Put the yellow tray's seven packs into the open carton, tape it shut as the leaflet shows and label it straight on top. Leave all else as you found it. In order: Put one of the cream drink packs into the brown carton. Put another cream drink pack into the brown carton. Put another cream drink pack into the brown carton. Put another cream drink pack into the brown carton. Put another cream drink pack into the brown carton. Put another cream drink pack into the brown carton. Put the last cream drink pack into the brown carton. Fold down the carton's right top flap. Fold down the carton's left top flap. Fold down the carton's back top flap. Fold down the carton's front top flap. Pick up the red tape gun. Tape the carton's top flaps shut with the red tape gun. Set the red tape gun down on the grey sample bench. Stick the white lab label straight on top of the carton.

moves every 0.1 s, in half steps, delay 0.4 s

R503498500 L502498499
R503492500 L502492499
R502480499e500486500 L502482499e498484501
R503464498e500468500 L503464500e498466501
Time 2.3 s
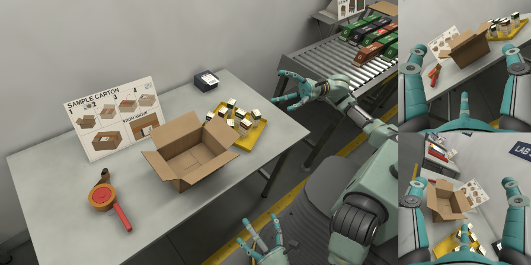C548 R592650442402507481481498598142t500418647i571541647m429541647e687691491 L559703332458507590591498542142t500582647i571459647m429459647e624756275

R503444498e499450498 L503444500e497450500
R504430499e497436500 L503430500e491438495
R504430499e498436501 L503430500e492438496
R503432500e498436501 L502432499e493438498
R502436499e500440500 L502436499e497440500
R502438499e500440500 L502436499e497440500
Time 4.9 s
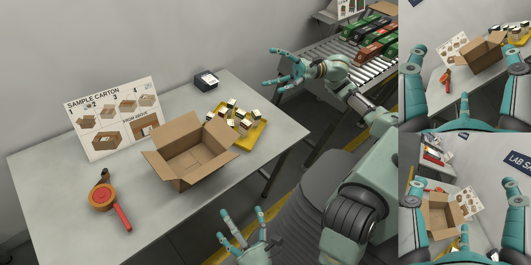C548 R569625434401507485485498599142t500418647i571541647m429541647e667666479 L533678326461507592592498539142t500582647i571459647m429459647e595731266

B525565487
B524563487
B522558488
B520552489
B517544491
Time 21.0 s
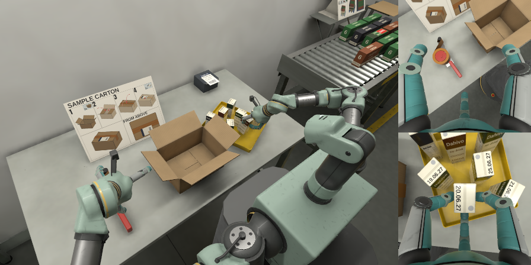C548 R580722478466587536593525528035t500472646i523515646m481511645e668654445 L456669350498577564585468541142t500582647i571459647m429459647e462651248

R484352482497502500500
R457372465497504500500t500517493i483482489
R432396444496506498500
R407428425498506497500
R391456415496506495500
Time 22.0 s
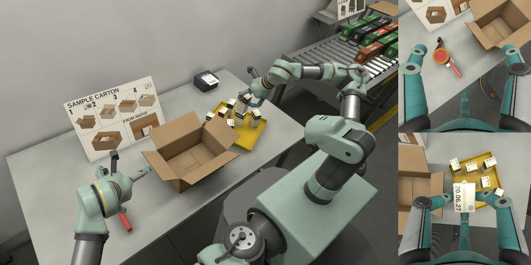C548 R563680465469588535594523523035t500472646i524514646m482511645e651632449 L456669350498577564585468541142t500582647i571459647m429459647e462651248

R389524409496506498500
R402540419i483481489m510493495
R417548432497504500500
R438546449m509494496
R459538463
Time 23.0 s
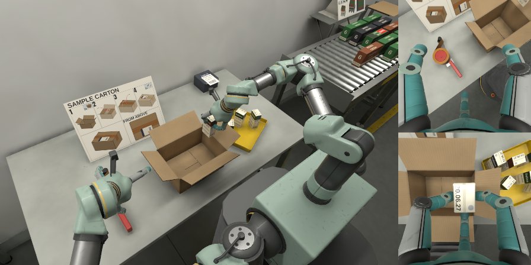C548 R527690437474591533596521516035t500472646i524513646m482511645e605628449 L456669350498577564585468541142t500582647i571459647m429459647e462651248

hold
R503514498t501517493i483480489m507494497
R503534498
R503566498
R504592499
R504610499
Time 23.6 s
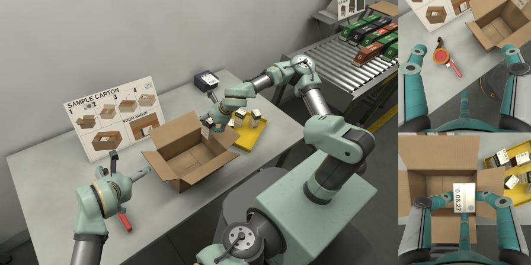C548 R527691437474591533596521516035t500472646i524513646m482511645e604629449 L456669350498577564585468541142t500582647i571459647m429459647e462651248

R506620498
R505620496
R505616496t501518493i483481489m506495497
R505600496
R503582498
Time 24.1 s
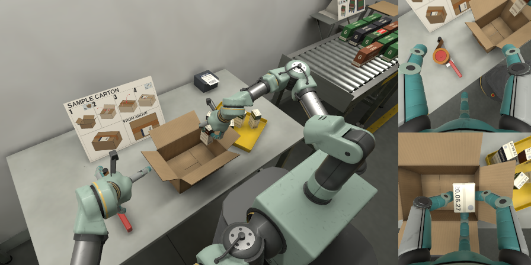C548 R527705437475591533596521516035t500472646i524513646m482510645e602639451 L456669350498577564585468541142t500582647i571459647m429459647e462651248

R503564498
R502550499t501514495i486486492m504496498
R504532499t500505499i495495498m501499500
Rt500499500i501500500m499500500
R504504499t500498500i502501500m498501500
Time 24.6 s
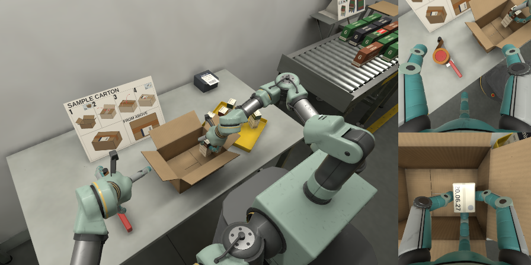C548 R527726436475591534596521516035t500472646i524513646m481510645e599653452 L456669350498577564585468541142t500582647i571459647m429459647e462651248

Rt500497500i503501500m497502500
Rt500497500i504502500m496503500
Rt500497499m497502500
Rt500499500i504502500
Rt500501500m498501500
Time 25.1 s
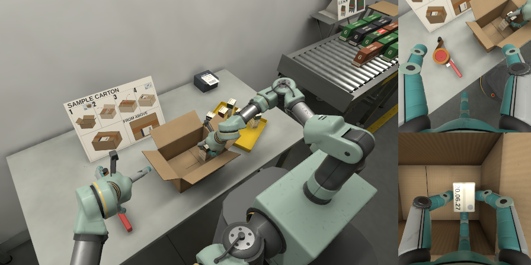C548 R527731436474591534596521516039t500469647i526514647m480511645e599656452 L456669350498577564585468541142t500582647i571459647m429459647e462651248

Rt500501500m498501500
Ri503502500m498501500
Ri503502500m498501500
hold
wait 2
Rm499500500
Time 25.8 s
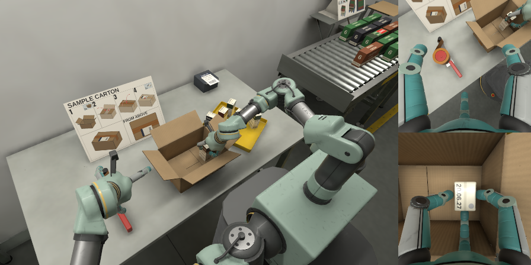C548 R527731436474591534596521516046t500467646i529516646m476514645e599656452 L456669350498577564585468541142t500582647i571459647m429459647e462651248

hold
R504498502
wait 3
R504480499
R504462499m500499500
R504430499
R503404498i499500500m497502500
R502376499m497503501
R507360502t500499500m496503501
R523358517502504499500
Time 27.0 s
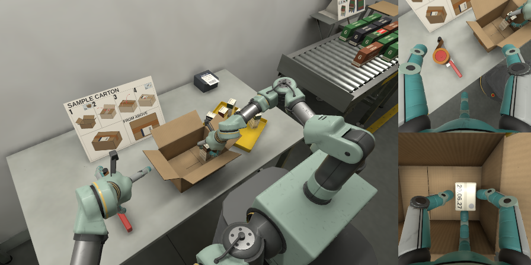C548 R527729437474591534596521516048t500467646i531517646m475513645e600653452 L456669350498577564585468541142t500582647i571459647m429459647e462651248

R548370536503506500500t500495500i503502500m495503500
R575402561503510500500t500495500i504503500m495503500
R598434581502514503500
R611464594502516503500
R619482598504516502500
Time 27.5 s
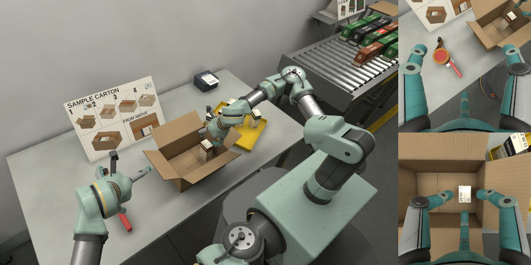C548 R528706438475590534596521516051t500466646i530517646m472516646e605637452 L455669350498577564585468541142t500582647i571459647m429459647e462651248

R620492599504516502500
R620496599504518502500
R620498599504518502500
R621498601504518502500
R622498603506516501500
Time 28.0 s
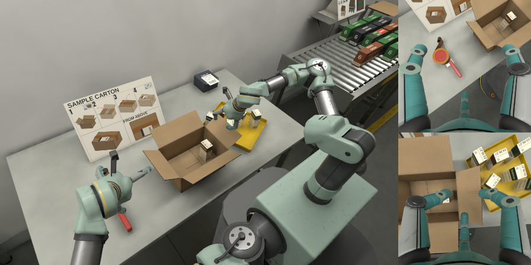C548 R547695454476589538597523507061t500462646i534520646m467519646e630634453 L456669350498577564585468541142t500582647i571459647m429459647e462651248

R622498603506516501500e608518470
R622500603504518502500
R620506599504518502500
R615524596504516502500
R606548588504514502500
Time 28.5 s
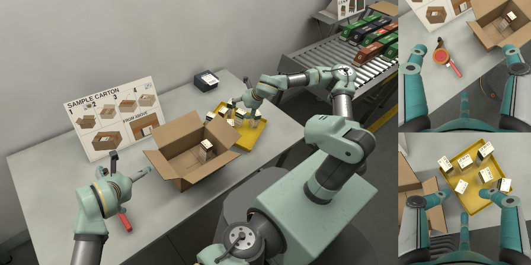C548 R569695473480588543597524497061t500462646i534520646m467519646e654638449 L456669350498577564585468541142t500582647i571459647m429459647e462651248

R583574568503512500500
R560588547
R535582526
R519566511
R508540504
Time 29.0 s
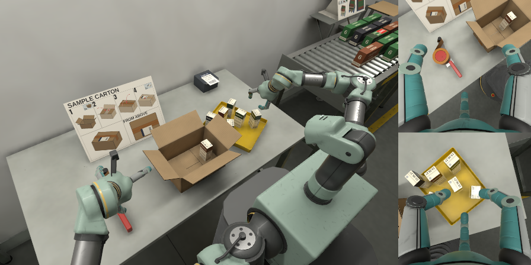C548 R591699492483587547596525488061t500462646i534520646m467519646e669645443 L456669350498577564585468541142t500582647i571459647m429459647e462651248

hold
hold
R500500497
hold
hold
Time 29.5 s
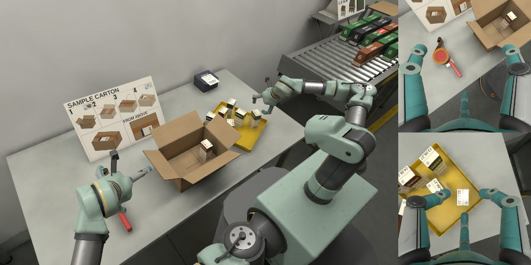C548 R597713496485587547596525485061t500462646i534520646m467519646e670650443 L456669350498577564585468541142t500582647i571459647m429459647e462651248

hold
hold
R500498497
hold
hold
R500496497
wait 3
R499514498
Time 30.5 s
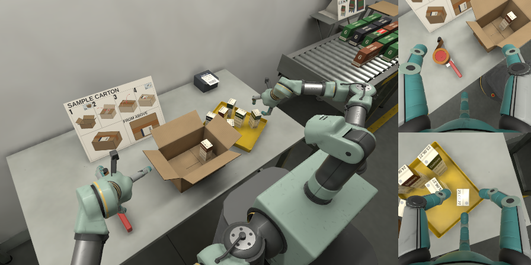C548 R596713496485587547596525485061t500462646i534520646m467519646e670650443 L456669350498577564585468541142t500582647i571459647m429459647e462651248

R499532498
R499560498
R499578498
R498582497e480526510
R498574497t500502500i498498500m502499500e480522510
R498560497t500504499i495497499m505497499
R500548497t500502500i498499500m501499500
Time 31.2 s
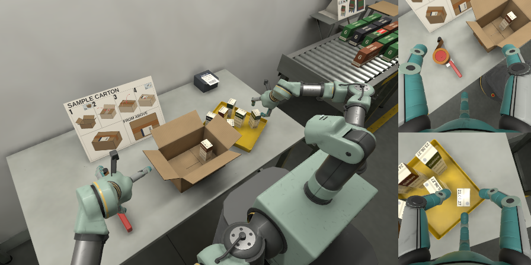C548 R596718496485587548596525485061t500462646i534520646m467519646e669652444 L456669350498577564585468541142t500582647i571459647m429459647e462651248

R500530497t500505499i494496499m506497499
Rt500499501i501500501m499501501
hold
Rt500502501i498499501m501499501
Rt500505500i496498500m504498500
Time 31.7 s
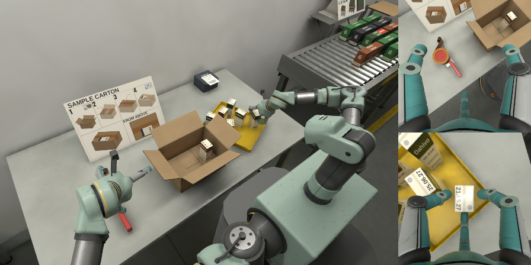C548 R595732496485587548596525485054t500464646i531518646m470517646e666656445 L456669350498577564585468541142t500582647i571459647m429459647e462651248

Ri495498500
Rt500506500i495498500m504498500
Rt500505500i495498500m504498500
Rt500501500i498499500m504498500
Ri500500499m504498500
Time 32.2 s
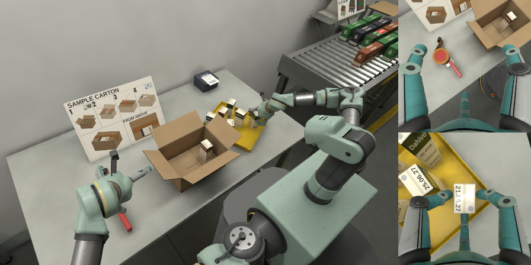C548 R595733496485587548596525485048t500468647i528516647m472516646e666656446 L456669350498577564585468541142t500582647i571459647m429459647e462651248

Rt500507498i492494497m506496498
Rt500514495i484490493m513492494
Rt500519492i478486489m519489490
Ri479487490
Rt500517493i480486490
hold
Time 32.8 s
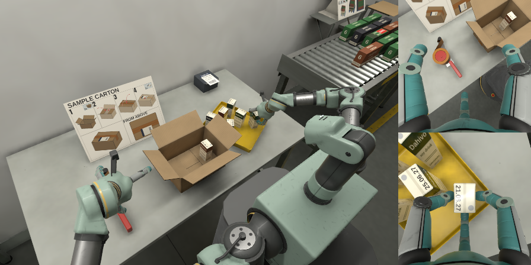C548 R595733496485587547596525485039t500472647i524515646m477513646e666656446 L456669350498577564585468541142t500582647i571459647m429459647e462651248

hold
hold
hold
R501496502i481485490m517490492
hold
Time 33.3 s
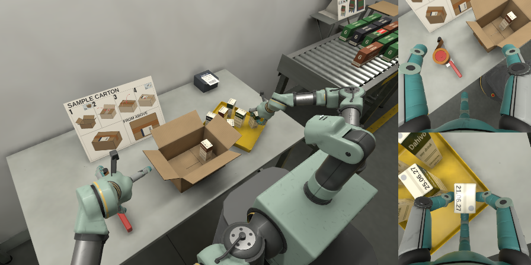C548 R595733496485587547596525485037t500473646i523515646m478513645e666656446 L456669350498577564585468541142t500582647i571459647m429459647e462651248

hold
hold
Ri482484490
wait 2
R502480499
R502460499
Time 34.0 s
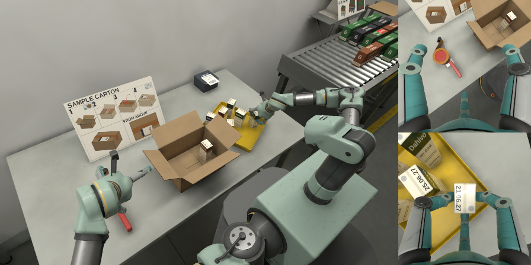C548 R595733496485587547596525485037t500473646i523515646m479512645e666656446 L456669350498577564585468541142t500582647i571459647m429459647e462651248

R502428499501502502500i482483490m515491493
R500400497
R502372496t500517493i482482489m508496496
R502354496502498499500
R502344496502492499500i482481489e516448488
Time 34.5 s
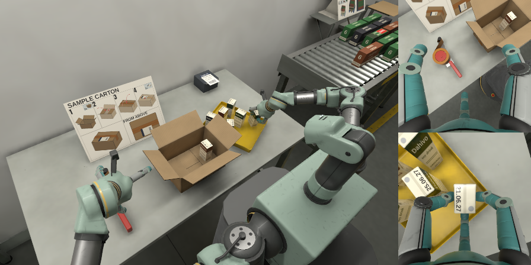C548 R595729496485587547596525485033t500473646i523515646m484510643e667655445 L456669350498577564585468541142t500582647i571459647m429459647e462651248

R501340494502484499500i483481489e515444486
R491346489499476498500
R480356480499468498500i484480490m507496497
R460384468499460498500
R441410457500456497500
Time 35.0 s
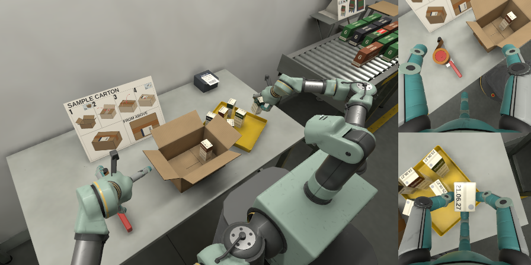C548 R595703496484586548596525488033t500473646i523515646m484510643e671647443 L456669350498577564585468541142t500582647i571459647m429459647e462651248

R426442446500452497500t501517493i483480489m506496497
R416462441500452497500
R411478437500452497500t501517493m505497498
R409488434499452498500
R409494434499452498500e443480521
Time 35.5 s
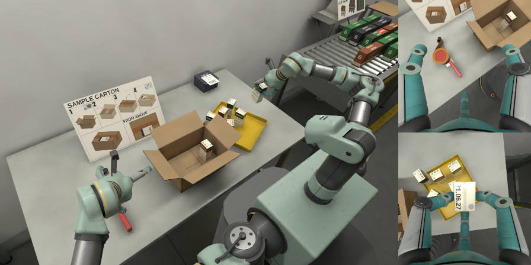C548 R587682491474587542596524512033t500473646i524514646m484510643e669639442 L456669350498577564585468541142t500582647i571459647m429459647e462651248

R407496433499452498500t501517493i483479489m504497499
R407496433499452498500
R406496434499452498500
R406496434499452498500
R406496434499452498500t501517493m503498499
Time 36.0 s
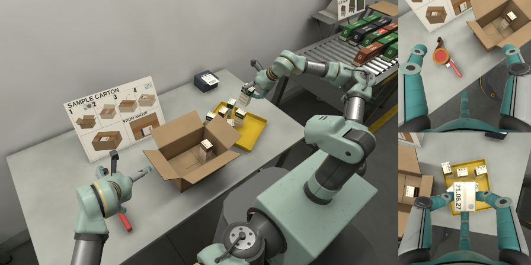C548 R569680479464588531589522541033t500473646i524514646m484510644e660635446 L456669350498577564585468541142t500582647i571459647m429459647e462651248

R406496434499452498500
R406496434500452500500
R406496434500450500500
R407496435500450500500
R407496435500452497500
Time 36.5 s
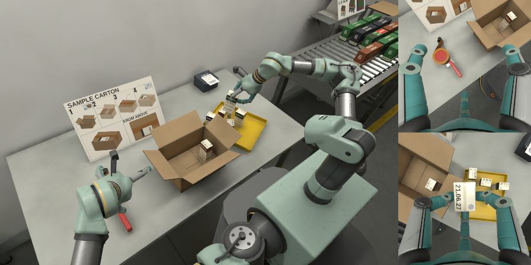C548 R551680466458589518572521566034t500473646i524514646m484510644e646632450 L456669350498577564585468541142t500582647i571459647m429459647e462651248

R407498435500452497500e401488503
R406496434499452498500t501517493i483480489m502497499
R406496434499452498500
R406496434499452498500
R406498434499452498500
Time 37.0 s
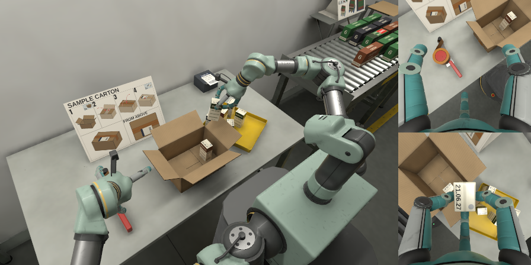C548 R532680453456590504548520586034t500473646i524514646m484510644e629631452 L456669350498577564585468541142t500582647i571459647m429459647e462651248

R403502431499452498500
R399508429499452498500
R392520426499454498500
R387530423500456500500
R394540425500462500500
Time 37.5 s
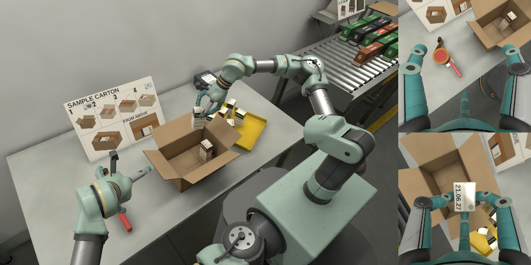C548 R514680441458590489519520596034t500473646i524514646m483510644e609630451 L456669350498577564585468541142t500582647i571459647m429459647e462651248

R405544432500468500500
R428538447500476500500
R448530462500484500500
R472518476
Rt501517493m501498499
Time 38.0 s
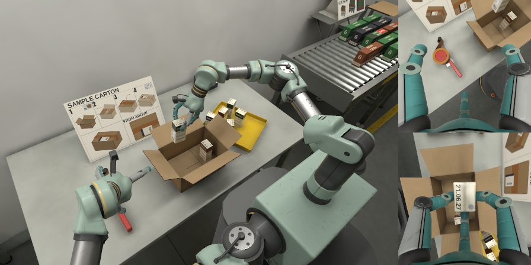C548 R493686427464591478492520598034t500473646i524514646m483510644e585634444 L455669350498577564585468541142t500582647i571459647m429459647e462651248

R498500494500498503500
hold
hold
hold
hold
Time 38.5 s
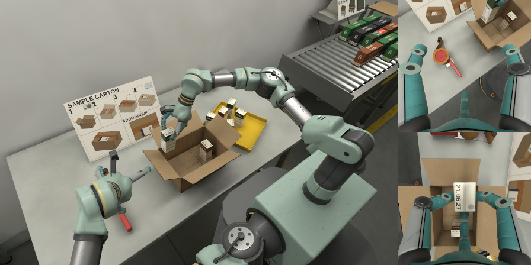C548 R486691422466591475485520597034t500473646i524514646m483510644e577637440 L456669350498577564585468541142t500582647i571459647m429459647e462651248

hold
R507496499
hold
hold
R504496499
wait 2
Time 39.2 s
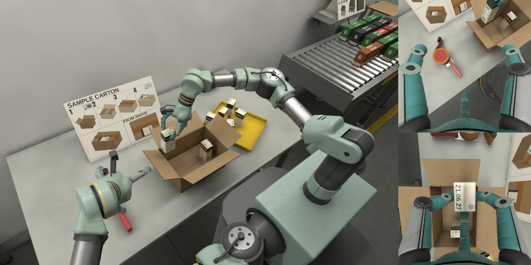C548 R486691422466591475484521597034t500473646i524514646m483510644e577638441 L456669350498577564585468541142t500582647i571459647m429459647e462651248

R508514501
R512534506499502498500t501517493i483480488m501499500
R515566506
R512590506
R508608501
R506618501
R504620499
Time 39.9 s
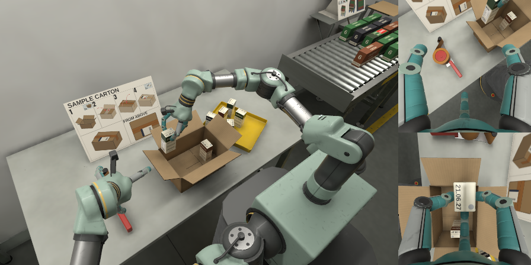C548 R487694422466591475485521597034t500473646i524514646m483510644e578640441 L456669350498577564585468541142t500582647i571459647m429459647e462651248

R503616498
R503598498
R504580499
R504562499
R504550499t501513495i485488492
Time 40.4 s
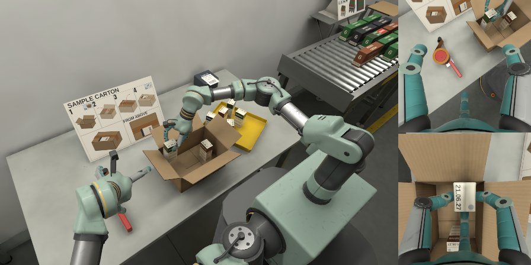C548 R488715423467591475485521597034t500473646i524514646m483510645e577654443 L456669350498577564585468541142t500582647i571459647m429459647e462651248

R504532499t500505499i495494498m500499500
Rt500499500i501500500m499500500
Rt500498500i503500500m498501500
Rt500497500i504501500m497502500
Rt500496500i504501500m496503500
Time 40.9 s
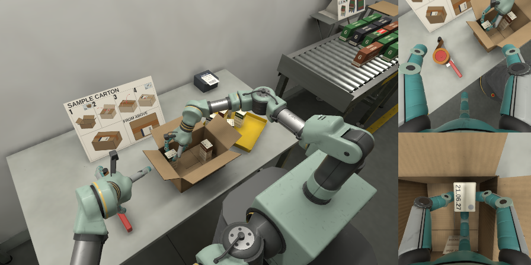C548 R488730423467591475485521597034t500473646i523515646m482510645e577662442 L456669350498577564585468541142t500582647i571459647m429459647e462651248

Rt500496500i505502500m492505501
Ri505502500
Rt500499500i505502500m494504501
Ri505502500
Rm498502501
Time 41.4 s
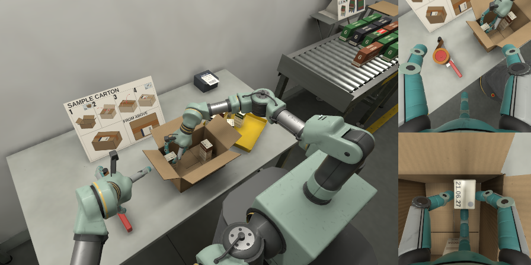C548 R488731423466591475485521597042t500468647i526516646m479512645e577663442 L456669350498577564585468541142t500582647i571459647m429459647e462651248

Ri503502501m498501501
hold
Ri502502501
hold
Ri501502500
Ri500502500
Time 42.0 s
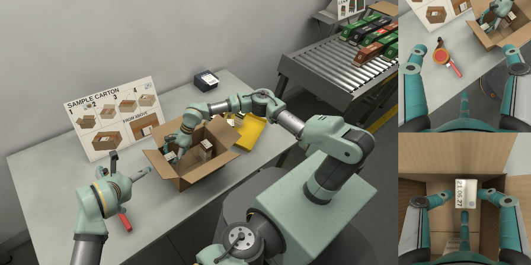C548 R488731423466591475485521597053t500466647i532518647m471517647e577663442 L456669350498577564585468541142t500582647i571459647m429459647e462651248

R502494499
R502480499i500501500
R502460499i500501500
R502428499i499500500
R503400498i498499500
R503372498
R508356501500502500500
R529358518500510503500i499499500
R553372540500520503500t500496500i503501500m496502500
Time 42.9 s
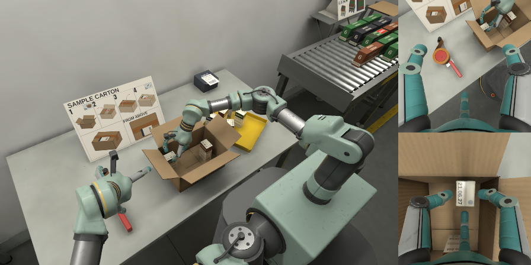C548 R487723423466591475485521597053t500466647i531518647m471517647e577657443 L456669350498577564585468541142t500582647i571459647m429459647e462651248

R583404565500532503500t500495500i504502500
R604436582500540503500t500496500m496502500
R615466590500544503500
R619484595498548504500
R620494597499548506500
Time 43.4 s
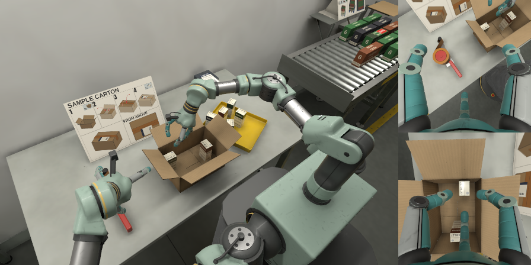C548 R493699427463590478493521598057t500463647i531518647m469518647e586642446 L455669350498577564585468541142t500582647i571459647m429459647e462651248

R620498597501548504500
R622498595501548504500
R622498595500548503500
R622496595500548503500
R620498597500548503500
